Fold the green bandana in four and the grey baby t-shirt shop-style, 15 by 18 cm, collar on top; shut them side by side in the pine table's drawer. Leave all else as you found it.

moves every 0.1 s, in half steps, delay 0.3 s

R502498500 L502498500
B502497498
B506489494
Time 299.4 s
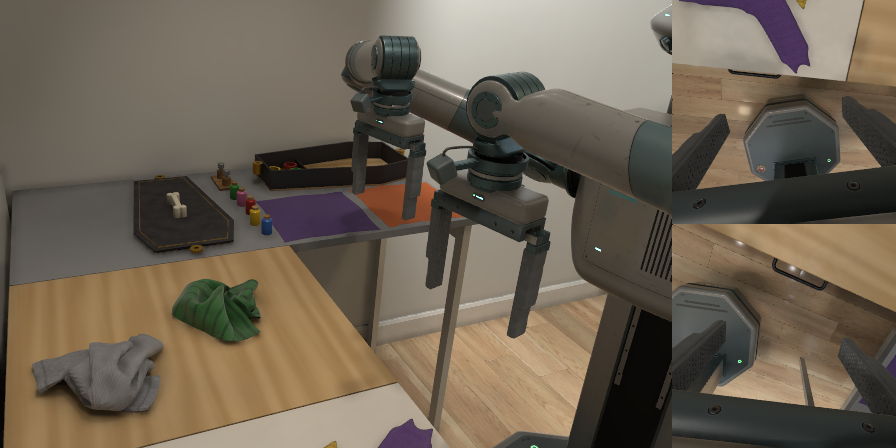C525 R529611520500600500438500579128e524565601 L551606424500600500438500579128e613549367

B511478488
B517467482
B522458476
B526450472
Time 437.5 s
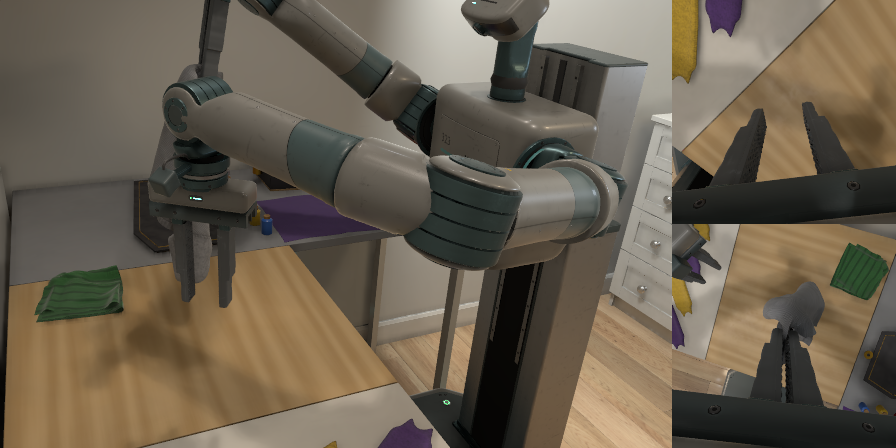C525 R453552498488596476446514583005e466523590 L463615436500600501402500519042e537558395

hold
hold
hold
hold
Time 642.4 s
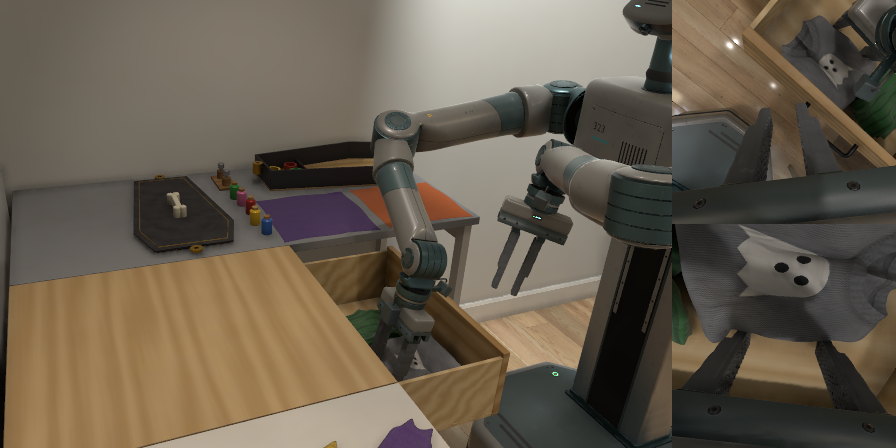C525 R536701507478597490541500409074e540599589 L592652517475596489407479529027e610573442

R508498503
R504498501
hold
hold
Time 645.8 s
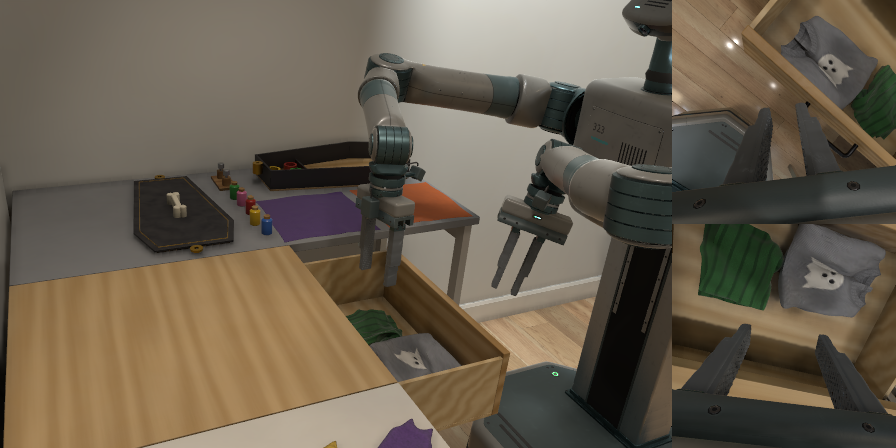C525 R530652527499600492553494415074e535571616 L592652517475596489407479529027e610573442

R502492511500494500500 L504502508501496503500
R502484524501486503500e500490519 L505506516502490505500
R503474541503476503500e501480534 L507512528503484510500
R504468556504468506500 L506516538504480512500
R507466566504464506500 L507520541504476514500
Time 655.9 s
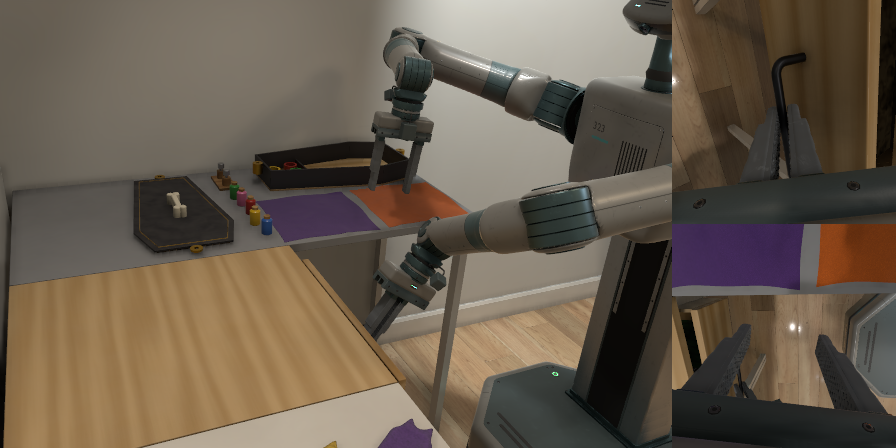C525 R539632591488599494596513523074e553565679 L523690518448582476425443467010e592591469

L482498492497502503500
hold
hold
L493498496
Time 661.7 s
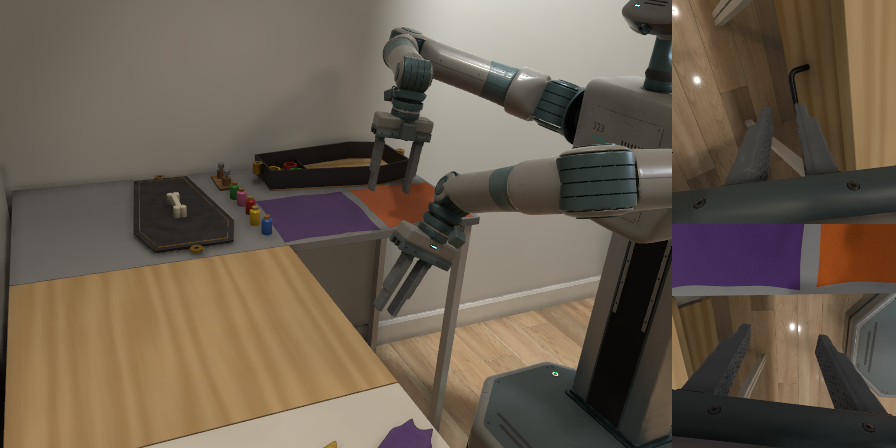C525 R539632591488599494596513523074e553565679 L537663513457588482417453469026e600569456

L583442456504506482500
L583444456506506483500e564452444
L583446455505506485500
L582448452505504485500
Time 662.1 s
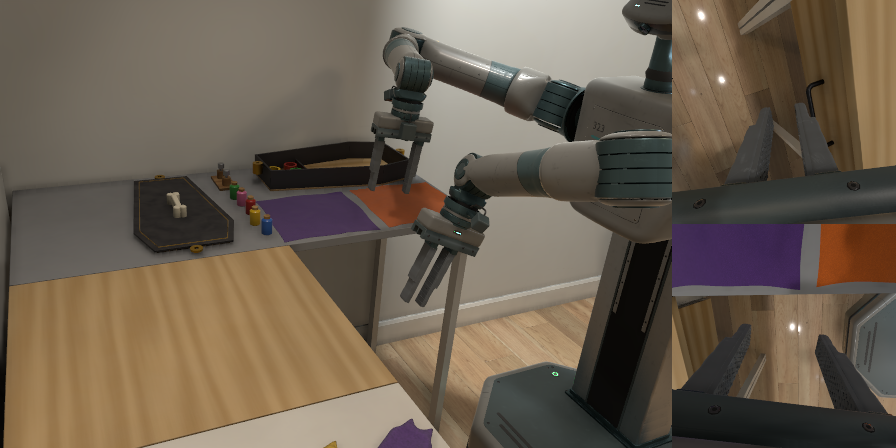C525 R539632591488599494596513523074e553565679 L549654507465593485412462471026e609561446

L583450450505504485500
L584452446506504483500
L583456444506506483500
L583458442503506484500
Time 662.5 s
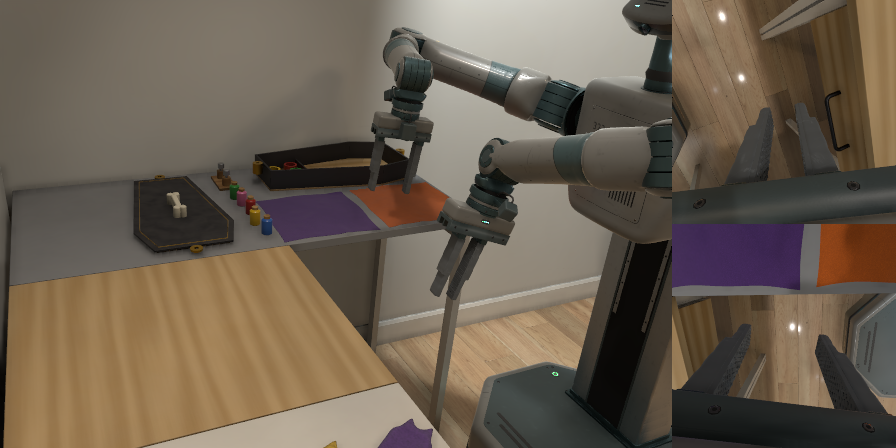C525 R539632591488599494596513523074e553565679 L564645499473596489408471473026e620554437

L582460441503506484500e583482450
L580464441503504484500e584486453
L571470448505504487500e575492460
L557478458503502491500
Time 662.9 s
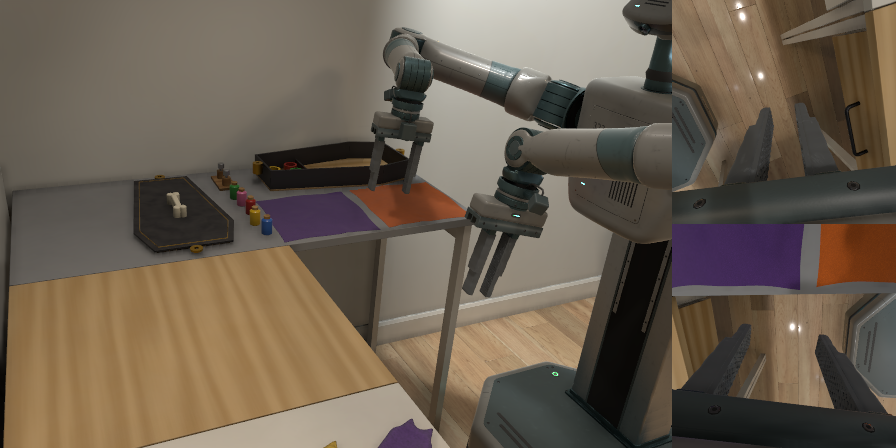C525 R539632591488599494596513523074e553565679 L575639491480598492406479475026e634551427

L536486474502502494500
hold
hold
L503498499
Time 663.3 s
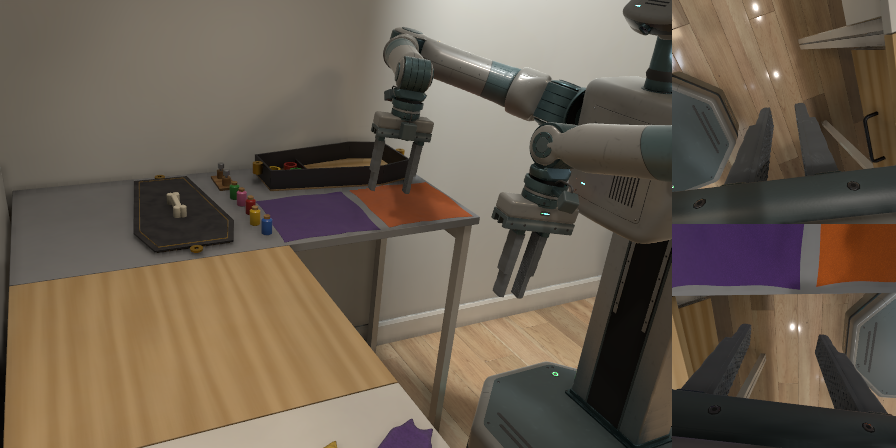C525 R539632591488599494596513523074e553565679 L584635483485599495404484477026e645550421

hold
hold
hold
hold
L501498498
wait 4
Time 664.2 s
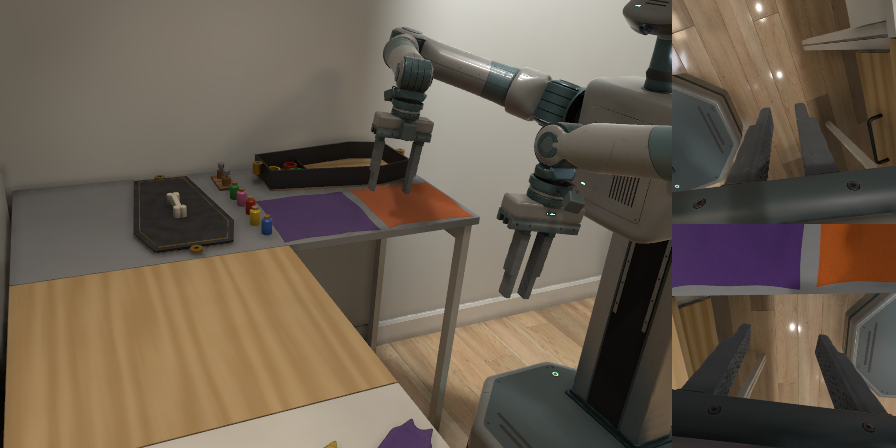C525 R539632591488599494596513523074e553565679 L585635483486599494404485477026e645550421

hold
hold
hold
hold
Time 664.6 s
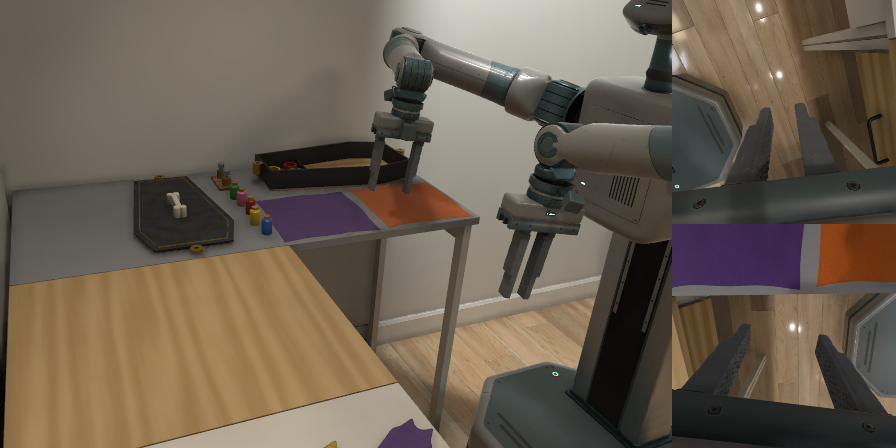C525 R539632591488599494596513523074e553565679 L585635483486599494404485477026e646550421

hold
hold
hold
hold
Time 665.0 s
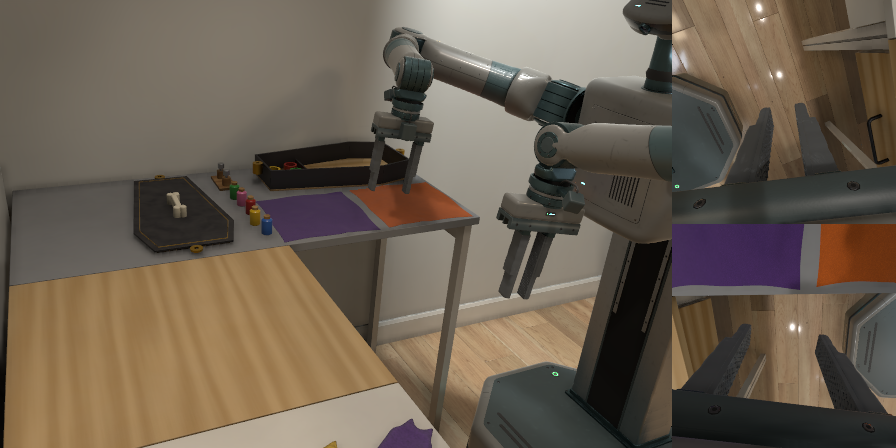C525 R539632591488599494596513523074e553565679 L585635483486599494404485477026e646550421

done
